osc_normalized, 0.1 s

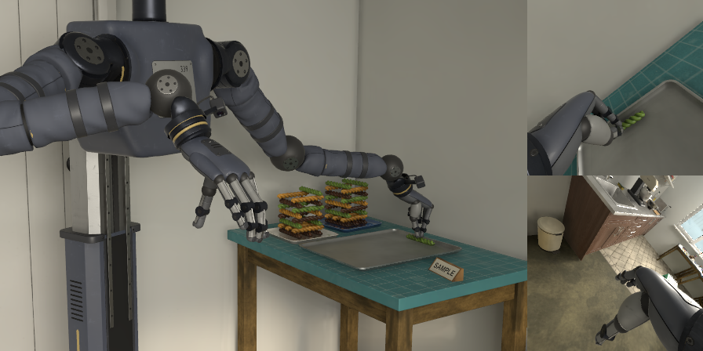R 490 -307 283, 0 0 -100, 100 0 0, 96, tips 15 -12 123, 21 106 124, 4 106 125, -13 107 122, -28 104 102. L 339 795 32, 0 0 -100, -42 -91 0, 0, tips 15 -40 124, 17 -51 126, 6 -44 68, -10 -41 61, -21 -41 55. Base. Camera 1151 -1181 541, -56 81 -16, 82 57 0

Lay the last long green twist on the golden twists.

[0.000, 0.000, 0.000, 0.000, 0.000, 0.000, -1.00, 0.000, 0.000, 0.000, 0.000, 0.000, 0.000, 0.000, 0.000, 0.000, 0.000, 0.000, 0.000, 0.000, 0.000, 0.000, -0.019, -0.033, 0.002, 0.000, 0.000, 0.000, 1.00, 0.000, 0.000, 0.000, 0.000, 0.000, 0.000, 0.000, 0.000, 0.000, 0.000, 0.000, 0.000, 0.000, 0.000, 0.000, 0.000, 0.000, 0.000]
